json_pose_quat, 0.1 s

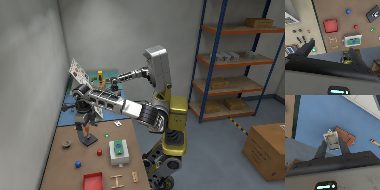R 480 -348 88, 0 0 -100, 89 -45 0, 40. L 363 416 397, 0 0 -100, 0 -100 0, 110. Base. Camera -5 1056 991, 14 -86 -49, -98 -17 2
{"right": {"position": [0.480, -0.348, 0.088], "rotation": [0.001, -0.852, -0.524, -0.001], "gripper": 0.040}, "left": {"position": [0.363, 0.416, 0.397], "rotation": [0.000, 1.000, 0.001, 0.000], "gripper": 0.110}, "base": [0.000, 0.000, 0.000]}

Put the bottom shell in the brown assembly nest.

{"right": {"position": [0.485, -0.364, 0.076], "rotation": [0.001, -0.779, -0.627, -0.001], "gripper": 0.034}, "left": {"position": [0.363, 0.416, 0.398]}}
